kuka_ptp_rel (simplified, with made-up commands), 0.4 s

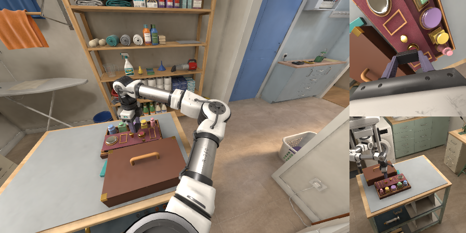R joints 45 102 -82 101 -76 96 -11, 734 60 150, 0 0 -100, 93 -37 0, 53. Torso joints 616. Base. Camera 253 -22 569, 76 -20 -62, -26 -97 0

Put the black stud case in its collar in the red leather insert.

PTP_REL {A1 -9.44, A2 -2.17, A3 -2.50, A4 -4.04, A5 -2.59, A6 -1.22, A7 -10.50}
GRIP(42.4)
